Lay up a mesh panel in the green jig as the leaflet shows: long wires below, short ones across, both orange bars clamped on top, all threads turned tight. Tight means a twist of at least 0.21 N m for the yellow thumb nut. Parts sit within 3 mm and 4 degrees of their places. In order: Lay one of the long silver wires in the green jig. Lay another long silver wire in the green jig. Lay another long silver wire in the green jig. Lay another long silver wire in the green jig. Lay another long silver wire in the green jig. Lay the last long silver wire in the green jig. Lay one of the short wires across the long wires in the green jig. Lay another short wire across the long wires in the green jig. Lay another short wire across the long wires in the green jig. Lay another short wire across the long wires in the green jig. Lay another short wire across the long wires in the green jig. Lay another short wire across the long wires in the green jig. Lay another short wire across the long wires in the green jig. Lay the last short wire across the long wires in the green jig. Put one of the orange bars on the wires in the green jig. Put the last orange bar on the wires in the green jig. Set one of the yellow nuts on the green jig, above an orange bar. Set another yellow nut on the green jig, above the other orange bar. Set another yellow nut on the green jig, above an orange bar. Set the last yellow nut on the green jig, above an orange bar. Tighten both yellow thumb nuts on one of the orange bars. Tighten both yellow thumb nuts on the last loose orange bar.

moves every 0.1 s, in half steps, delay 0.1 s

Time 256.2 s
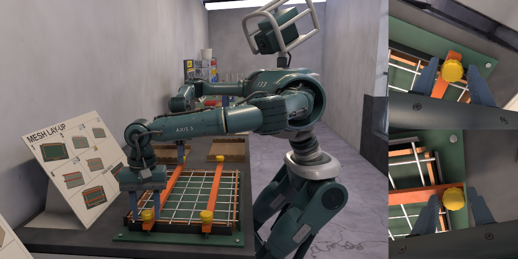C513 R484595538500600500485500599043e499534611 L468597427500600500402500478043e543533427

R500500500500390500500 L500500500500390500500
R500500500500390500500 L500498500502390500500
R500500500500398500500 L500500500502398500500
R500500500500434500500 L500500500500434498500
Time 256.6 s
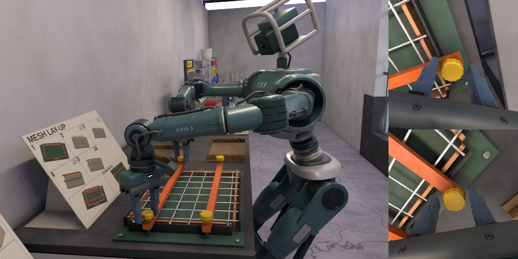C513 R484595538500600500418500557043e499535611 L468597427500600500449500414043e543533426

L500500500500476500500
R500500500500496500500
hold
hold
